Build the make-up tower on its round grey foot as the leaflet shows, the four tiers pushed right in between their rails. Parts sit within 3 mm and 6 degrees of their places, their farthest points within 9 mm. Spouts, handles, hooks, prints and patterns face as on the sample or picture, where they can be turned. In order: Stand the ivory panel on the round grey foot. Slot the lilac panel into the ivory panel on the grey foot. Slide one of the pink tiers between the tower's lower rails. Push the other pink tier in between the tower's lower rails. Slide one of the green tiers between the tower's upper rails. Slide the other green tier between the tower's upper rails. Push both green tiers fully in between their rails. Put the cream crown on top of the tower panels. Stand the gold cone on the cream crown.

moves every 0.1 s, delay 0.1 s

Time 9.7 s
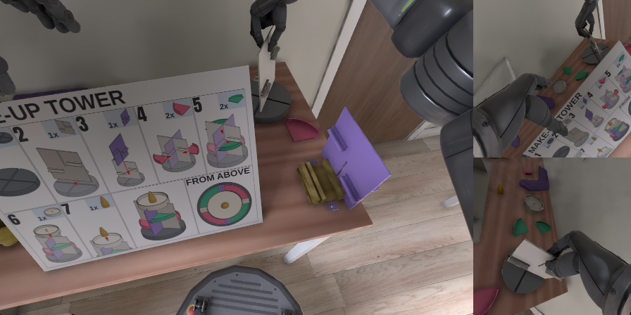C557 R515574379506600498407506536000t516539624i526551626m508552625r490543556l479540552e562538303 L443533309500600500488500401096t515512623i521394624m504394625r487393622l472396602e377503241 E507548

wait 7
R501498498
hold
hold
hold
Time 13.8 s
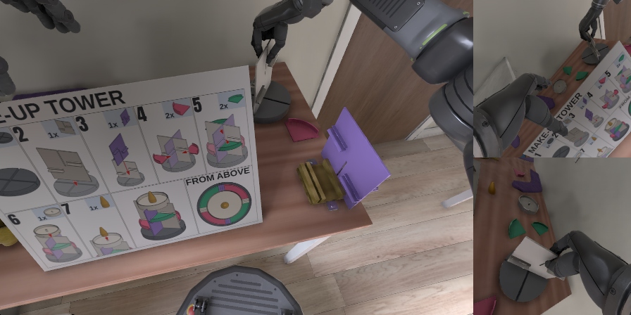C557 R515581378495600503409494542000t516539624i526550625m508552625r490543556l480538553e576545301 L443533309500600500488500401096t515512623i521394624m504394625r487393622l472396602e377503241 E507548

R502509499e500501500
R501510499499501500500i495488495l500499501
R501510499
hold
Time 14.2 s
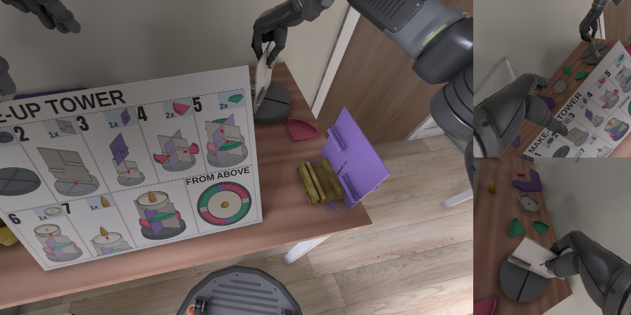C557 R515582379495600503409494542000t516539624i526550625m508551625r490544556l480538554e576545302 L443533310500600500488500401096t515512623i521394624m504394625r487393622l472396602e377503241 E507548

Rt504527488i494487494
Rm497488493
hold
hold
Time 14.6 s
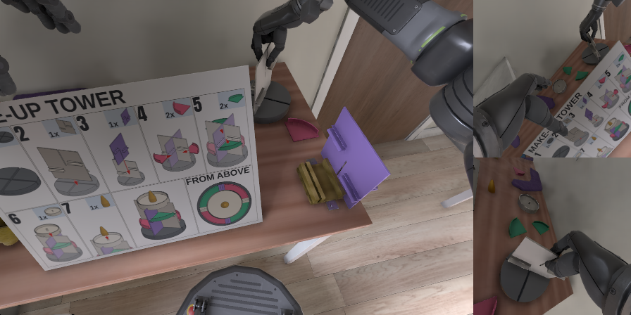C557 R515583379495600503410494542000t516539624i524550626m507552625r490544556l479537554e576546302 L443533310500600500488500401096t515512623i521394624m504394625r487393622l472396602e377503241 E507548

R502508499
R502509499
R502510500
R502511500
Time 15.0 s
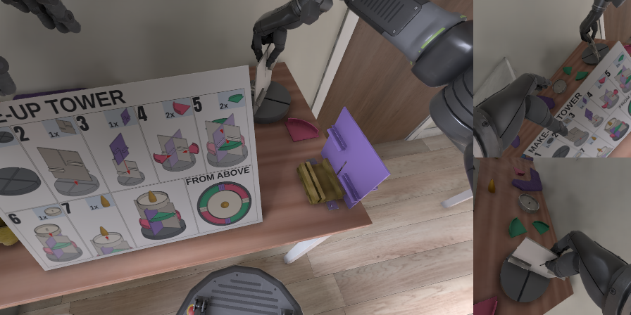C557 R515583379495600503410494542000t515539624i524550626m506552625r490544556l479537554e576546302 L443533310500600500488500401096t515512623i521394624m504394625r487393622l472396602e377503241 E507548

R502511500
R502511499
R503512499
R503514500
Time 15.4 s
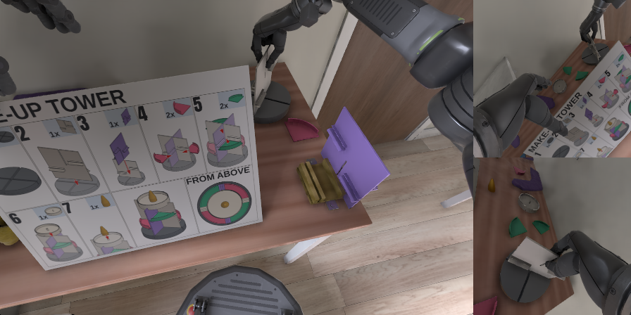C557 R515584379495600504410494542000t515538624i524550625m506552625r490544556l479537554e576547302 L443533310500600500488500401096t515512623i521394624m504394625r487393622l472396602e377503242 E507548

R503515500
R503516500
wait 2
R503514500t503514495i498493497m499494497
R503512500t499500500i500499500m500499500
R503510500t500499500i500501500m500501500
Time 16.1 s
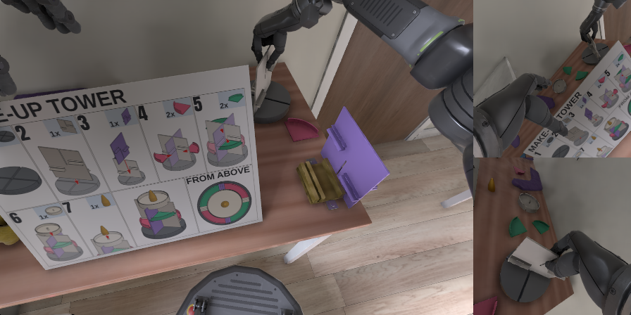C557 R515584379495600504410494542000t515537624i524551626m506552625r490544555l479537554e576547302 L443533310500600500488500401096t515512623i521394624m504394625r487393622l472396602e377503242 E507548

R503508500t500499500i500502500m500502500
R503507500t500500499i500504500m500503500
Rt500499499m500503500
Rt500494499i500511500m500509500r500500504l500500501
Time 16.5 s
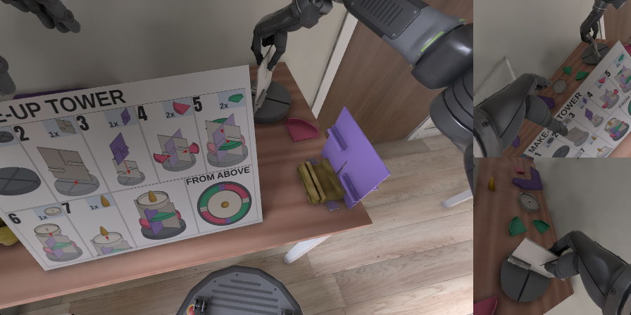C557 R516585379495600504410494542006t515533624i524554626m506555625r490544554l479537554e577547302 L443533310500600500488500401096t515512623i521394624m504394625r487393622l472396602e377503241 E507548

Rt500492500i500511500m500510501r500496506
Rt500492500r500498508l500501504
Rt500497500r500499510
R502504499t500502500m500501500r500499510
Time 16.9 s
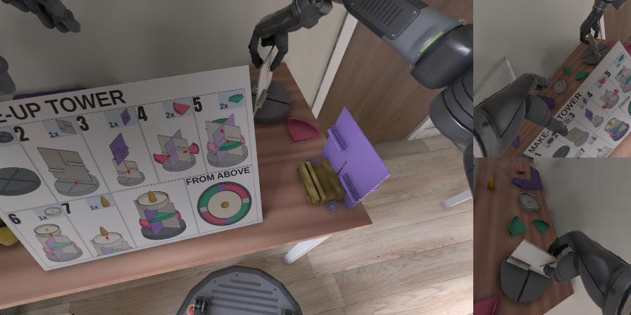C557 R516585379495600504410494542024t515525624i524564626m506564626r490541558l479538557e577547302 L443533310500600500488500401096t515512623i521394624m504394625r487393622l472396602e377503241 E507548

R502501499r500499509 L501497500
R502495499r500500510l500501501 L501495500
R502484499t500502500r499500511
R503471497r499500509
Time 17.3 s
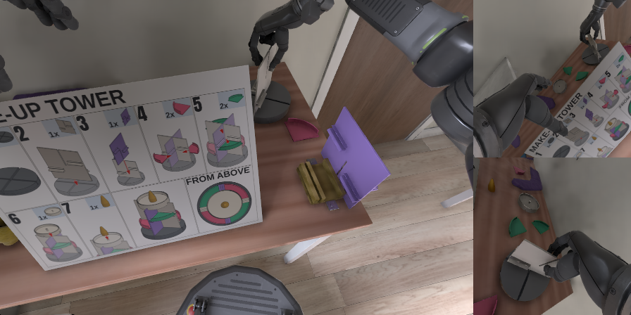C557 R516582378495600503410495542022t515528624i524565626m506565625r490540568l478539559e577546301 L443532310500600500488500401096t515512623i521394624m504394625r487393622l472396602e377503241 E507548

R506460487499500499500r500500502
R510456477499500498500r501500494e517474492
R513456470498500497500e522473489
R513460470498500497500r500500495e520477489
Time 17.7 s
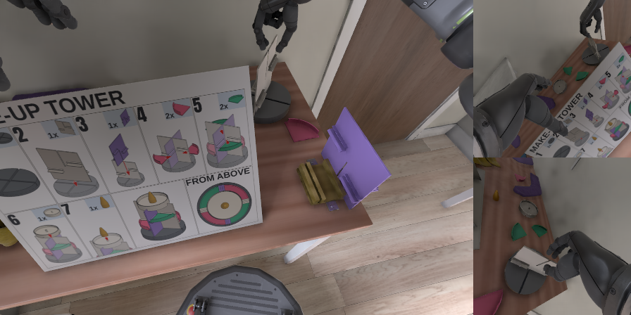C557 R518568373497600502410497543021t515529624i524565626m506565625r490540569l478539559e580539300 L443532309500600500488500401096t515512623i521394624m504394625r487393622l472396602e377503240 E507548

R510472477498500498500e514484491
R506481485
R503491492
hold
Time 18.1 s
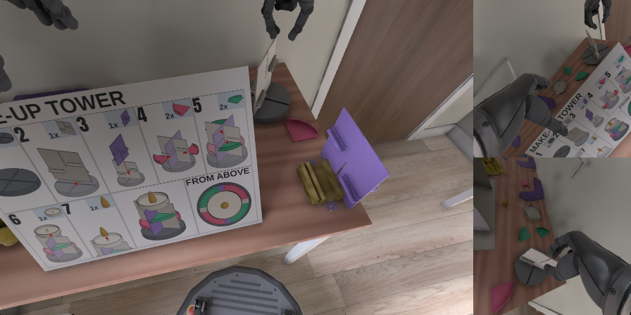C557 R522558365500600500410500543021t515529624i524565626m506565625r490540566l478539559e586531296 L443532310500600500488500401096t515512623i521394624m504394625r487393622l472396602e377503241 E507548

hold
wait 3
L502498498
L502498498
hold
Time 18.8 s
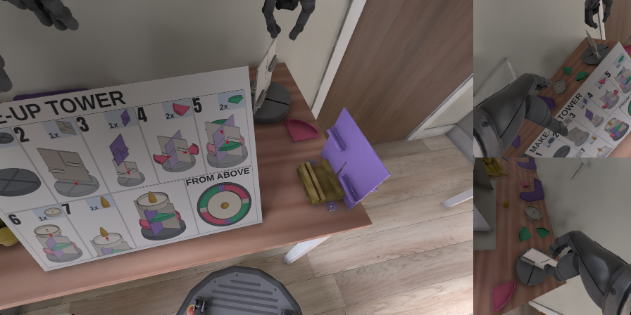C557 R522557365500600500410500543021t515529624i524565626m506565625r490540566l478539559e586531296 L443532309500600500488500401096t515512623i521394624m504394625r487393622l472396602e377503241 E507548

hold
B501500500
B510503500
L501499499 B522507500
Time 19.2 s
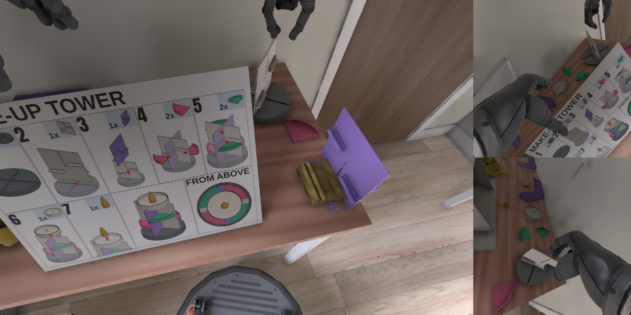C557 R522557365500600500410500543021t515529624i524565626m506565625r490540566l478539559e586532296 L443532309500600500488500401096t515512623i521394624m504394625r487393622l472396602e377502241 E507548

B529510500
B525509500
B513505500
hold
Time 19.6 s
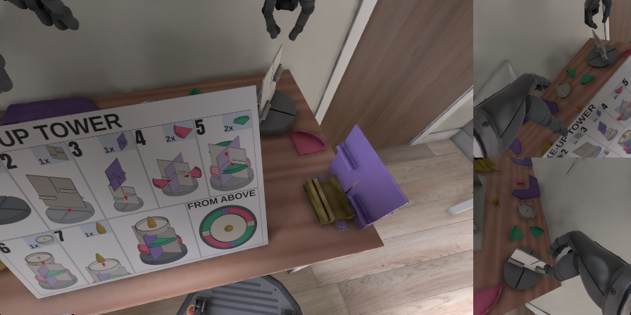C557 R522559364500600499410500543021t515529624i524565626m506565625r490540566l478539559e587531293 L443533309500600499488499401096t515512623i521394624m504394625r487393622l472396602e378502238 E507548

hold
R502496494501500500500
hold
hold
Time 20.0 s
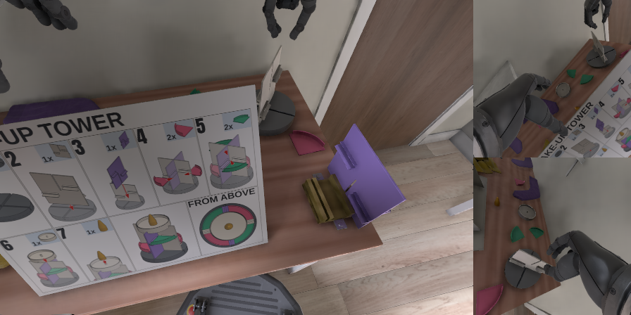C557 R522557365500600501410499543021t515529624i524565626m506565625r490540566l478539559e587531297 L443532309500600501488501401096t515512623i521394624m504394625r487393622l472396602e377503242 E507548

hold
hold
hold
hold
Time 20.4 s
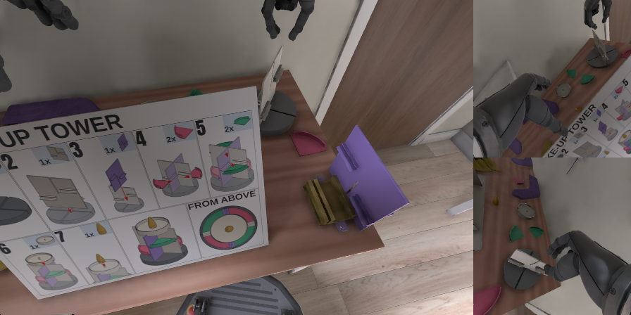C557 R522558365500600500410500543021t515529624i524565626m506565625r490540566l478539559e586531296 L443532309500600500488500401096t515512623i521394624m504394625r487393622l472396602e377502240 E507548

hold
R504500493500498500500t500497500i500503500m500503500
R509501485500496500500t500496500m500504500
R517502471500492500500m500503500
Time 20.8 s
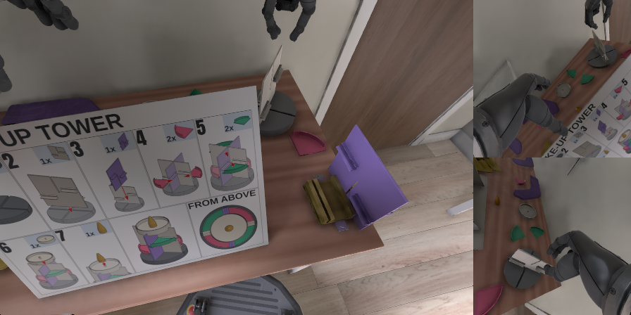C557 R522558363500600500409500541024t515528624i524566626m506566625r490540566l478539559e587532295 L443532309500600500488500401096t515512623i521394624m504394625r487393622l472396602e377502241 E507548

R523504460500488500500
R527505453500485500500
R529506450500484500500e539511475
R529506448499484500500e537510473
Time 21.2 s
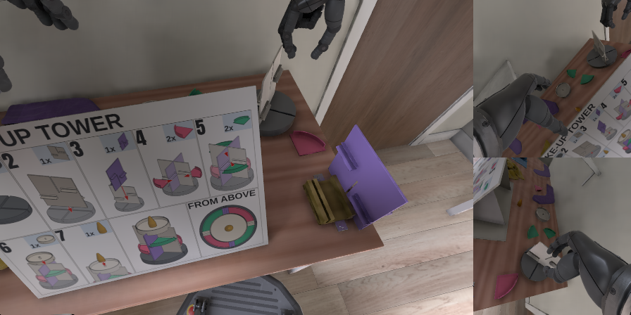C557 R531560348500600501403500526028t515525624i524568626m506568625r490540566l478539559e600535290 L443532309500600500488500401096t515512623i521394624m504394625r487393622l472396602e377502241 E507548

R529506448499484500500e535510471
R529506448499484500500e532512471
R529506448499484500500e530511469
R529506448499483500500e527510469
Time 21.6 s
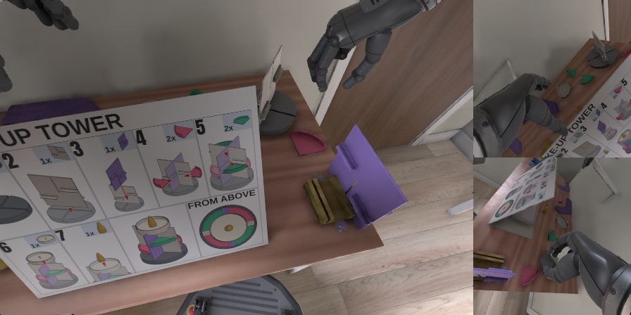C557 R544563326500600500400500502028t515525624i524568626m506568625r490540566l478539559e617541275 L443532309500600500488500401096t515512623i521394624m504394625r487393622l472396602e377502241 E507548

R528506450499484500500e526509466
R525509455499486500500
R521511463499488500500
R513512477499492500500
